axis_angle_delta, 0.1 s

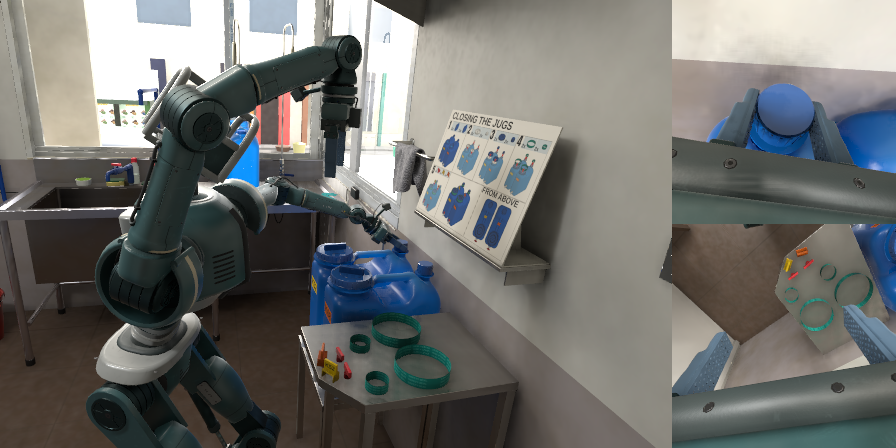R 353 -24 1316, 0 0 -100, 0 100 0, 110. L 529 646 909, 83 16 -54, 19 -98 0, 48. Base. Camera 467 -879 1482, -12 94 -32, 99 14 6

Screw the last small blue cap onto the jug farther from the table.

right position: -0.1 0.1 0.0; rotation: -0.71 -0.70 -0.04 0.1
left position: -0.2 -0.1 -0.1; rotation: 0.14 0.24 -0.96 1.7; gripper: 3.7
base: 0.0 0.0 0.0
